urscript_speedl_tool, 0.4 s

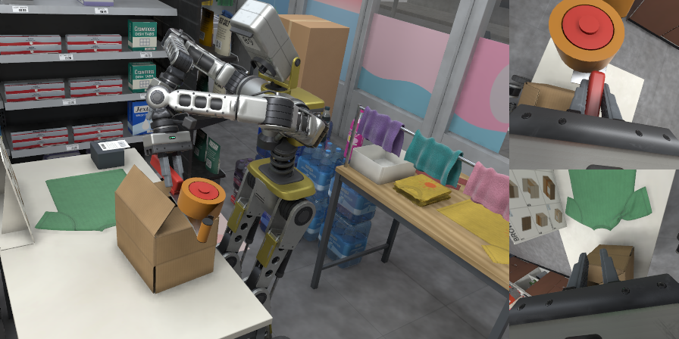R -270 600 1454, -38 87 -31, 67 49 56, 21. L -133 580 1009, 26 85 -46, -76 -12 -64, 22. Base. Camera 956, 5 46 89, 99 -12 0

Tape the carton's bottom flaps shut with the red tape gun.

speedl(in_tool([-0.062, -0.032, 0.012, -0.13, 0.02, 0.04]), a=5) # right
rq_move(176) # right
speedl(in_tool([0.051, 0.018, -0.031, 0.00, -0.35, -0.52]), a=5) # left
rq_move(255) # left
set_base([0.000, 0.000, 0.000])
